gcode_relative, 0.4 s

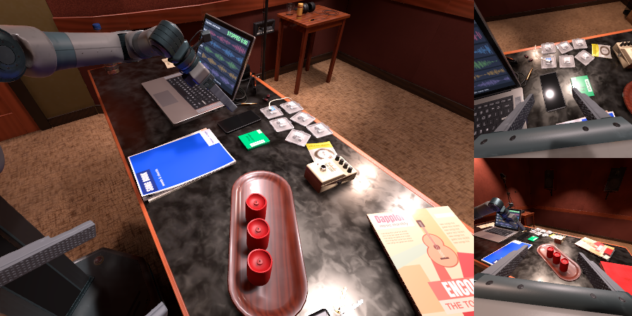R 564 -75 271, 40 86 -30, 89 -44 -8, 128. L 505 548 110, 47 32 -82, 63 -78 6, 98. Camera 730 -153 560, -19 69 -70, 97 24 -2

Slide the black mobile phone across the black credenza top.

T2 G91 G1 X6.5 Y3.3 Z-9.1 A-0.1 B3.8 C4.9 S98.0
